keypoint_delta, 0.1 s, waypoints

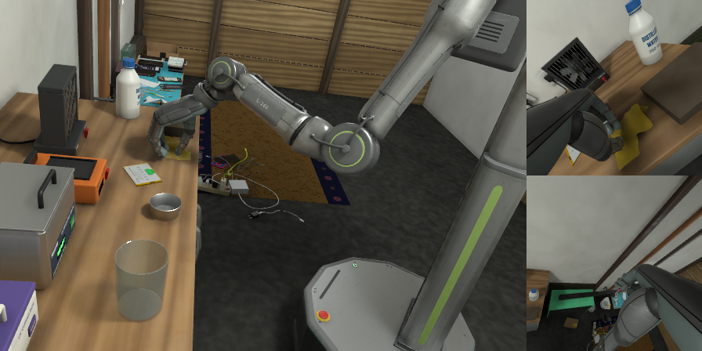R 53 -360 1466, 0 100 0, -87 0 50, 114, tips 18 -13 147, 25 124 148, 5 125 149, -15 125 145, -33 123 122. L -139 547 1019, -1 100 -1, 100 1 1, 13, tips 18 -40 148, 25 -71 149, 5 -72 149, -15 -72 145, -32 -75 130. Camera 1365, 8 50 86, 99 -17 0

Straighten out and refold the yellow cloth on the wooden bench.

R500499500499501500499501500t500500500 L509504500505500489500501513t499500501i500500500m500499500r500500500l500499500
